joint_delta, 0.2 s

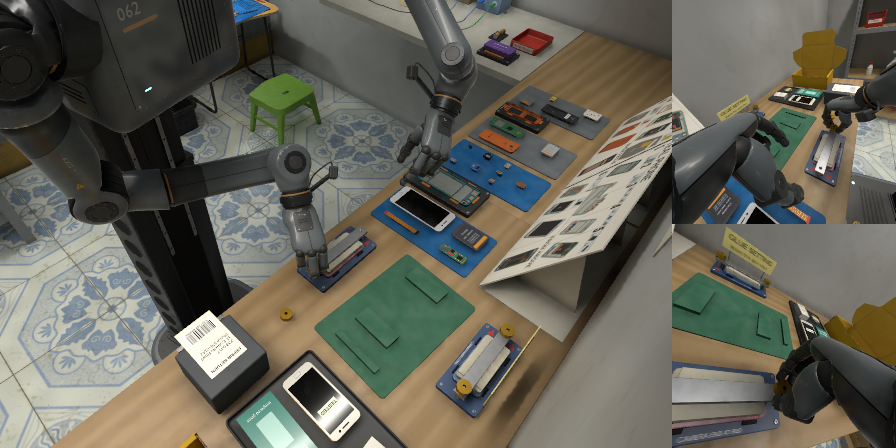R joints -9 -4 -61 86 -47 -92 101, 350 31 55, 3 -2 -100, 75 -66 3, 17, tips 15 30 123, 25 63 123, 6 64 124, -14 43 57. L joints 44 87 -70 107 137 -45 -45, 429 264 187, -37 -28 -88, -61 79 0, 38, tips 17 -9 124, 27 -83 125, 6 -44 75, -13 -40 67. Torso joints 860. Base. Camera 682 -430 819, -35 57 -75, 84 54 2

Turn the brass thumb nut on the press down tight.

R502499501497502498495485t505527490i499489497m500487495r500499500 L501499500499499500502500t500500500i500500500m500500500r500500500 B500500500
